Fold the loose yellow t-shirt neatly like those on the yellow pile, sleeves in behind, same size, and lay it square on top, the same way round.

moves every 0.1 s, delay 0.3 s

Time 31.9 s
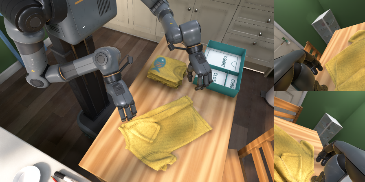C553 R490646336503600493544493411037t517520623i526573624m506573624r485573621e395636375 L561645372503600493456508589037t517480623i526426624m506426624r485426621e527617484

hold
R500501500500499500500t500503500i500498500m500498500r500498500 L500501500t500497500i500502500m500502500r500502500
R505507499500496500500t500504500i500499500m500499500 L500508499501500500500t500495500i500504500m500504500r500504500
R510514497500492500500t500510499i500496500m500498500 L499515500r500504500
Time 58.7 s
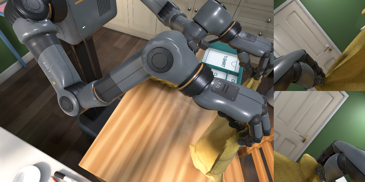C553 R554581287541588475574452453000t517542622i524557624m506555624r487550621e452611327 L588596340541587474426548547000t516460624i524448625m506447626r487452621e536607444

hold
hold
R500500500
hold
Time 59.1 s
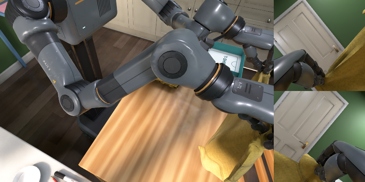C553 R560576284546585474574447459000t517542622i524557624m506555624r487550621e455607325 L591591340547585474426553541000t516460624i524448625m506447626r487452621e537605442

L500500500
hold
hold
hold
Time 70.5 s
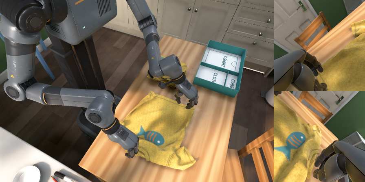C553 R489673308495599491588500452004t517537623i524558624m506557624r487557621e386630354 L554674363500600500412500548028t517475623i526431624m506430625r485430621e512631464

R500503500t500498501i500502501m500501501 L500503500
R499509500t499494502 L499507500
R499514501 L498509500
R500516501 L498510500
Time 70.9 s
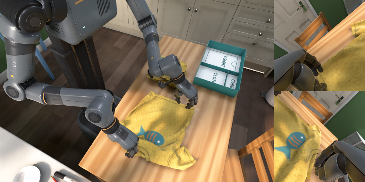C553 R489673309495599491588500452000t517543622i524555624m506555624r487557621e386630354 L554674364500600500412500548028t517475623i526431624m506430625r485430621e512631464

R500512500 L499508501
R500506500
hold
hold
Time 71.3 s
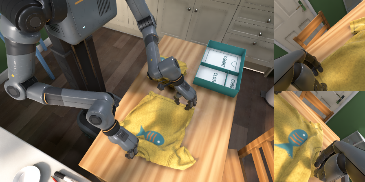C553 R489678309495599491588500452003t517537623i524557624m506556624r487557621e386631355 L553678364500600500412500548028t517475623i526431624m506430625r485430621e511631464

hold
R500502500 L500503500
R500505500 L500505500
R500507500 L500506500
R500507500 L500506500
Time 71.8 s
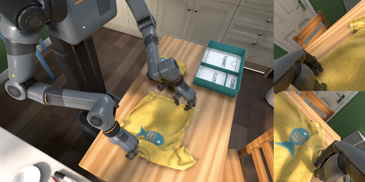C553 R489679309495599491588500452003t517537623i524557624m506556624r487557621e386631356 L553679364500600500412500548028t517475623i526431624m506430625r485430621e511632464

R500504500 Le503498501
hold
Lm500500499
Lm500501499
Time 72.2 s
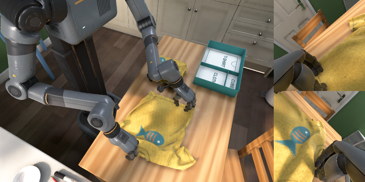C553 R489682309495599491588500452003t517537623i524557624m506556624r487557621e387631356 L553681364500600500412500548028t517475623i526431624m506430625r485430621e510632464

Ri500500501
hold
hold
R500502500
R500503500 Lt500501501
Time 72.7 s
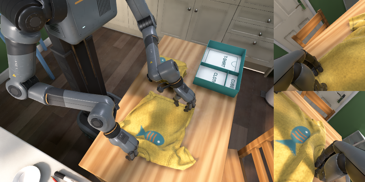C553 R489682309495599491588500452003t517537623i524556624m506556624r487557621e387631356 L553681364500600500412500548028t517475623i526431624m506431624r485430621e511631464

hold
R499503500i500502500
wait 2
Lt500494499i500504500m500504500r501506500
Ri500502501
Li500504500m500504500r501506500
Lt500496500i500504500m500504500r501506499
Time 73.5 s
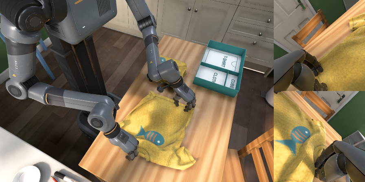C553 R489682309495599491588499452003t517537623i524556624m506556624r487557621e387631356 L553681364500600500412500548028t517476624i526431624m506431624r485430621e511631464

Li500504500m500504500r501506500
Lt500497500i500504500m500504500r501506500
Ri500503500 Lt500496500i500505500m500504500r500505500
Lt500496500i500505500m500504500r501506500
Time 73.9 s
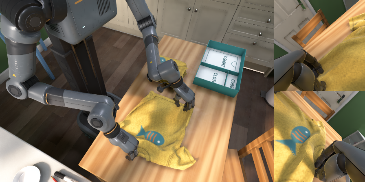C553 R489682309495599491588499452003t517537623i524556625m506556624r487557621e387631356 L553681364500600500412500548018t517470623i525435624m506436624r486438621e511631464

Lt500496500i500505500m500504500r501506500
Ri500502501 Lt500496500i500505500m500504500r501506500
Lt500496500i500505500m500504500r500506499
Lt500495500i499505500m500504500
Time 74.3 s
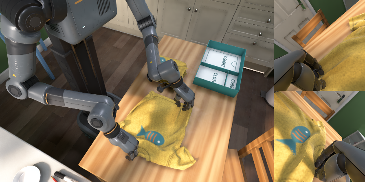C553 R489682309495599491588500452003t517537623i524557624m506556624r487557621e387631356 L553681364500600500412500548009t517466623i525441625m506441624r487445621e511631464

Ri500502501 Lt500495500i499506500m500505500
Lt500494500i499506499m500505500
Lt500492499i499506498m500506499
Lt500494499i500504499m500502499
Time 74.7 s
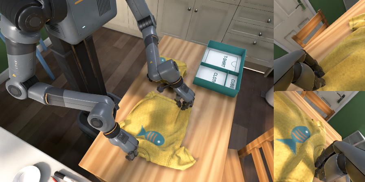C553 R489682309495599491588500452003t517537623i524557624m506556624r487557621e387631356 L553681364500600500412500548001t517463624i524446625m506445625r487452621e511631464

Lt502485495i499509497m500505498
Lt503475490i499515494m500508496
Lt505466484i498520491m500511494
hold
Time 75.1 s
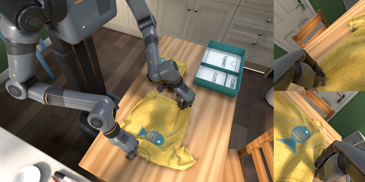C553 R489682309495599491588499452003t517537623i524556625m506556624r487557621e387631356 L553681364500600500412500548000t516463625i524447625m506447626r487453620e511631464

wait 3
L501496501
L502491502
Ri500503501 L502489502
L502488502
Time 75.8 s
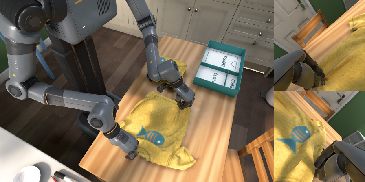C553 R489682309495599491588499452003t517537623i524556625m506556624r487557621e387631356 L553681364500600500412500548000t515461624i524448625m506448625r487453620e511631464

L503488503
L503487505
L503488506
L504488505
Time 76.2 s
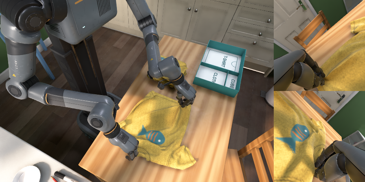C553 R489682309495599491588500452003t517537623i524556625m506556624r487557621e387631356 L554677365500600500412500548000t515461624i524449625m506448625r487453620e512631465

L504488505
L503487505
L503488505
L504488505
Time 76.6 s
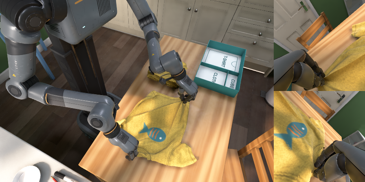C553 R489682309495599491588500452003t517537623i524556625m506556624r487557621e387631356 L555671367500600500412500548000t515461624i524449625m506448625r487453620e513630467

L504487505
L504488505
L502494503
hold
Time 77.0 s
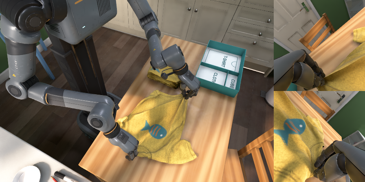C553 R489682309495599491588500452003t517537623i524556625m506556624r487557621e387631356 L556666370500600500412500548000t515461624i524449625m506448625r487453620e514630469

hold
hold
hold
hold
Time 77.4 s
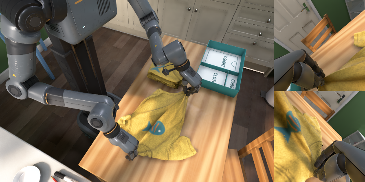C553 R489682309495599491588500452003t517537623i524556625m506556624r487557621e387631356 L557663371500600500412500548000t515461624i524449625m506448625r487453620e514629470

L501500499
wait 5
R500493500t500494500i501510501m500506500r499506500
R501483499t500489500i502517501m500512500r499511500 L500499500
R502477498t500489500i501514500m500512500r499511500 L502494501
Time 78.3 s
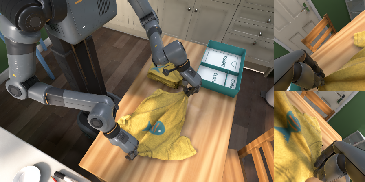C553 R489682309495599491588500452003t517537623i524556625m506556624r487557621e387631356 L557663371500600500412500548000t515461624i524449625m506448625r487453620e514629470

R503477499i500505499 L504489502
R510481500501500500500i500499499 L505487502
R519487501501500499500i500497499 L505487502
R523491501502500499500i500498500 L505488502
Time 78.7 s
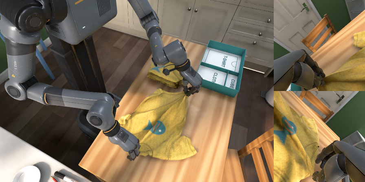C553 R490676308495599491588500452024t517528624i526571626m506566624r486566621e386630355 L558662371500600500412500548000t515461624i524449625m506448625r487453620e515629470

R524491500502500499500 L505487502e507496500
R523490500502500499500 L505487502e507496500
R522490501502500499500 L504487502e505497499
R523490501502500498500 L504487502e505497499
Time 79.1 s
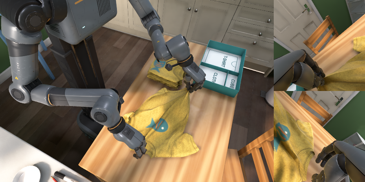C553 R496670309496600493588500452028t516525623i526569624m506569624r485569621e392632352 L560656372500600500412500548000t515461624i524449625m506448625r487453620e516628470

R523490500 L505487502
R522491500502500499500 L505487502
R523490501502500499500 L505487502
R523490500502500499500 L504487502
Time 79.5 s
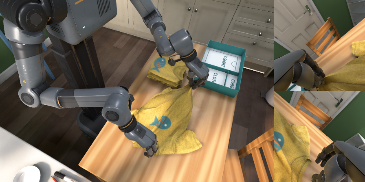C553 R507666309498600496588500452028t516525623i526569625m506569624r485569621e402633348 L562650373500600500412500548000t515461624i524449625m506448625r487453620e519627470

R521491500502499499500 L504488502
R513494501 L503492501
R504498501500500499500
L499499500
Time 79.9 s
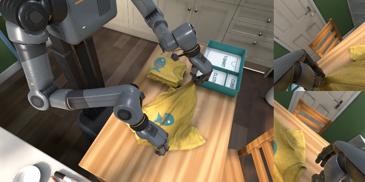C553 R517662309499600499588500452028t516525623i526569625m506569624r485569621e412633345 L564645374500600500412500548000t515461624i524449625m506448625r487453620e521626469

hold
hold
hold
hold
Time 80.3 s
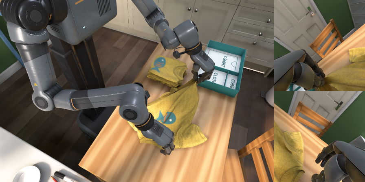C553 R520660310500600500588500452028t516525623i526569625m506569624r485569621e415633344 L564643374500600500412500548000t515461624i524449625m506448625r487453620e521625469

hold
R507507503500499500500
R514515507500498500500
R520521510500497500500
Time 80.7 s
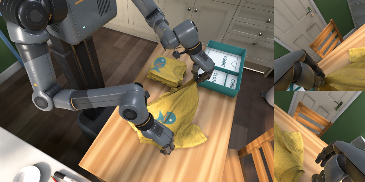C553 R520660310500600500588500452028t516525623i526569625m506569624r485569621e415633344 L564643374500600500412500548000t515461624i524449625m506448625r487453620e521625469

R523524511500496500500
R524524512500496500500
R524524512500496500500
R521521510500496499500
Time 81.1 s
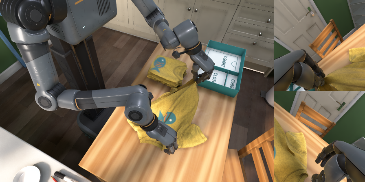C553 R526666312500600500589500455028t516525623i526569625m506569624r485569621e418633345 L564643374500600500412500548000t515461624i524449625m506448625r487453620e521625469

R516517508500497499500
R509510505
hold
hold
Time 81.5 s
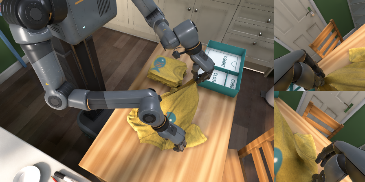C553 R536676317500600500592500460028t516525623i526569625m506569624r485569621e426633346 L564643374500600500412500548000t515461624i524449625m506448625r487453620e521625469

hold
R500503500
R500508500
R500510500
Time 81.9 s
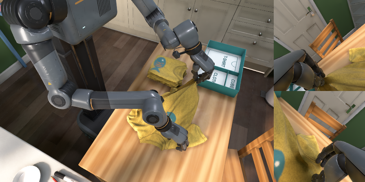C553 R538679318500600500592500461028t516525623i526569625m506569624r485569621e428633347 L564643374500600500412500548000t515461624i524449625m506448625r487453620e521625469

R500509500
R500504500
hold
hold
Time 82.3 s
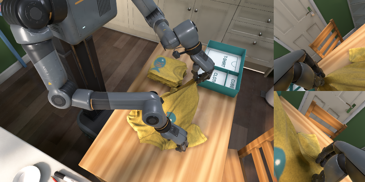C553 R538682318500600500592500461028t516525623i526569625m506569624r485569621e428633347 L564643374500600500412500548000t515460624i524449625m506448625r487453620e521625469

hold
Rt501499500
hold
R500502500
R500503500
hold
Ri500501500
R500503500
hold
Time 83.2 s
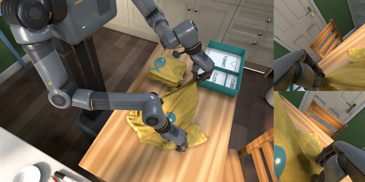C553 R538683318500600500592500461028t517524623i525569625m506569624r485569621e428633348 L564643374500600500412500548000t515460624i524449625m506448625r487453620e521625469

Rt500502500i500498500m500498500r500498500
Rt500504500i500496500m500496500r500496500
Ri500495500m500496500
Rt500504500i500495500m500496500r500496500
Rt500504500i500495500m500496500r500496500
Rt500504500i500495500m500496500r500496500
Rt500504500i500495500m500496500r500496500
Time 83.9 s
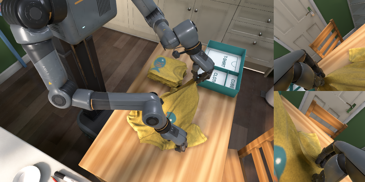C553 R538683318500600500592500461023t516526623i525566625m506566624r486566621e428633348 L564643374500600500412500548000t515460624i524449625m506448625r487453620e521625469

Rt501505500i499495500m500496500r500496500
Rt501505500i499494500m500496500r500496500
Rt501505500i499494500m500495500r500496500
Rt500505500i499494500m500495500r500496500
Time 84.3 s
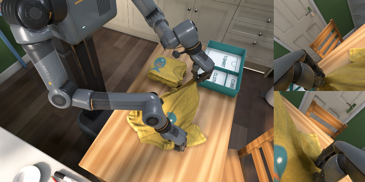C553 R538682318500600500592500461015t516530624i525560625m506561624r486561621e428633348 L564643374500600500412500548000t515460624i524449625m506448625r487453620e521625469

Rt500505500i499493499m500495500r500496500
Rt500506500i499493499m500495500r500496500
Rm500495500r500496500
Rt500502499m500494499r500495500
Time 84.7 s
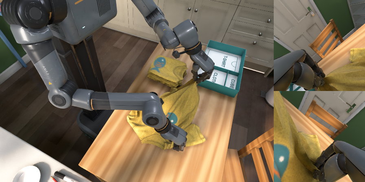C553 R538682318501600500592499461005t517534624i524555625m506556625r487556621e428633348 L564643374500600500412500548000t515460624i524449625m506448625r487453620e521625469

Rt500506498m500498499r500495500
Rt501513497i499494498m500497498
Rt502523493i499489496m500495497
Rt504532487i499483492m500492495
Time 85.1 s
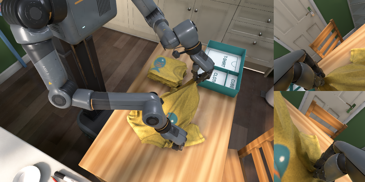C553 R538682318501600500592499461001t516534625i524551625m506552626r487551621e428633348 L564643374500600500412500548000t515460624i524449625m506448625r487453620e521625469

Rt504533485i498481491m500490495
Rt504533485
hold
hold
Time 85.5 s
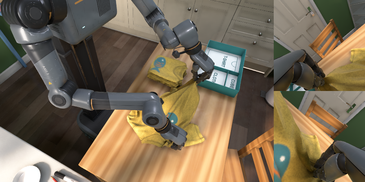C553 R538682318500600500592500461000t517536625i524552625m506553625r487548621e428633348 L564643374500600500412500548000t515460624i524449625m506448625r487453620e521625469

R498496497 L501500500
R497488496 L501499500
R497482495 L501498501
R497480495 L501497502
R498474491499499499500 L502493501500499499500
R499468487 L503489498499498499500
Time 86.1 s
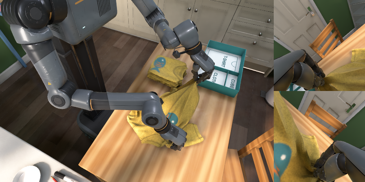C553 R537680317500600500592500461000t516536624i524552625m506553625r487548621e428633347 L564643374500600500412500548000t515460624i524449625m506448625r487453620e521625469

R499466485500499499500 L503486496499498499500
R499467485500499499500 L503487497499498498500
R499466484499500499500 L503487498
R499466485499500498500 L502486498499499499500
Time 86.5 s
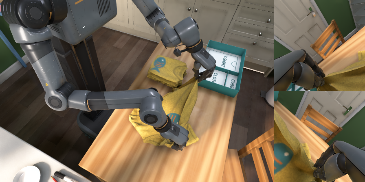C553 R537669314501600499592498462000t516536624i524552625m506553625r487548621e427632343 L565640374501600499412501547000t515460624i524449625m506448625r487453620e522625468

R499466485 L503486498499498498500
R500466485499499499500 L503486497
R503468486499499499500 L504484494500498498500
R507469488499499498500 L504481492499497498500
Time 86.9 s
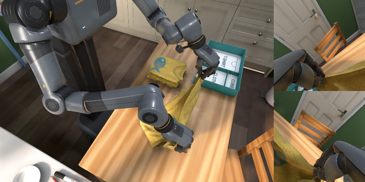C553 R537654307504600498593496462000t517536624i524552625m506553625r487548621e428629338 L567634373503600498411504545000t515460624i524449625m506448625r487453620e524623466

R508470489499499498500 L504479492499498498500
R508470488499499498500 L504479492499498498500
R508470489499499498500 L504479492499498498500
R508470489499499498500 L504478492499498498500e509489488
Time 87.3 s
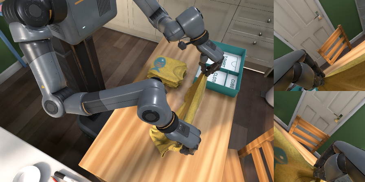C553 R538640301506600497593493464000t517536624i524552625m506553625r487548621e432625333 L568626370506600497409507542000t515460624i524449625m506448625r487453620e526621461

R508470489499499498500 L505479492499498498500
R508469488499499498500 L505479492499497498500
R508470488499499498500 L504479492499497498500
R508470489499499497500 L504479491499498498500
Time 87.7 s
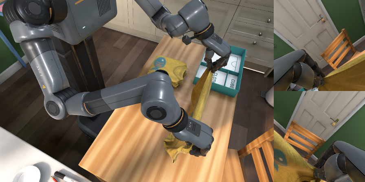C553 R542626296509599496593490465000t517536624i524552625m506553625r487548621e438620328 L570617367509599496408510539000t515460624i524449625m506448625r487453620e529618456

R508470489 L504479492499498498500
R508469489499499498500 L504478492499498498500
R508469489499499497500 L504479492499498498500
R507472489 L504480493500498498500
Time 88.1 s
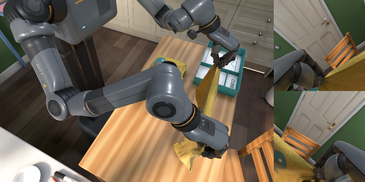C553 R546613291513599495593486467000t517536624i524552625m506553625r487548621e443614324 L573608363512599495407513535000t515460624i524449625m506448625r487453620e532613450

R504483493 L502488495500499498500
R501494498
hold
R500499501499499499500
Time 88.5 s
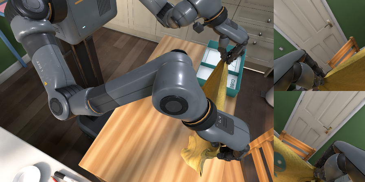C553 R549600286516599495593483468000t517537624i524552625m506553625r487548621e449606321 L575599360516599495407516532000t515460624i524448625m506447625r487453620e535608444

hold
R500500500500500500500
hold
hold
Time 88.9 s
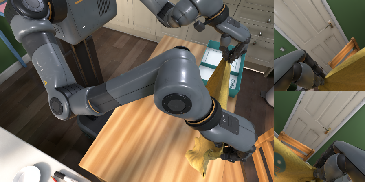C553 R550599285517598494593482469000t517537624i524552625m506553625r487548621e450605320 L575598359517598494407518532000t515460624i524448625m506447625r487453620e535608443

hold
L500499501
hold
hold
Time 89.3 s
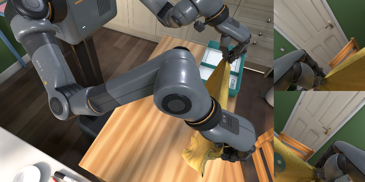C553 R550599285517598494593482469000t517537624i524552625m506553625r487548621e450605320 L575598359517598494407518532000t515460624i524448625m506447625r487453620e535608443

hold
hold
hold
hold
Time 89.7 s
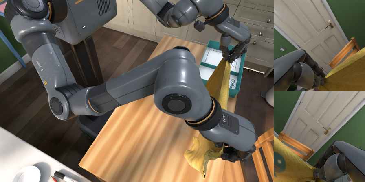C553 R550599285517598494593482469000t517537624i524552625m506553625r487548621e450605320 L575598359517598494407518532000t515460624i524448625m506447625r487453620e535608443

hold
hold
hold
R498501501 L499501501
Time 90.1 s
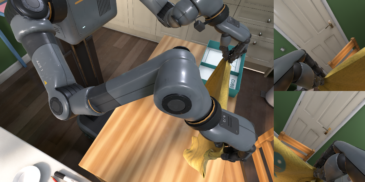C553 R550599285517598494593482469000t517537624i524552625m506553625r487548621e450605320 L575598359517598494407518532000t515460624i524448625m506447625r487453620e535608443

R493507502 L493507503
R488514504500500499500 L488514505499500499500
R485516505500500498500 L485516505
R484516506499500498500 L484517505500500499500t506470486
R484516506 L484516505500500498500e495510511
R485517506500500499500 L484516506e495509512
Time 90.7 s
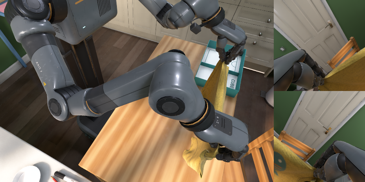C553 R547602286517598494593482469000t517537624i524552625m506553625r487548621e446609321 L573601360517598494407518532000t515459624i524448625m506447626r487453620e533610445

R483517506500500498500 L483516507500500499500
R480516507 L480517507500500499500
R478516508500500499500 L478517508500500499500
R478516508500500499500 L478516508499500499500
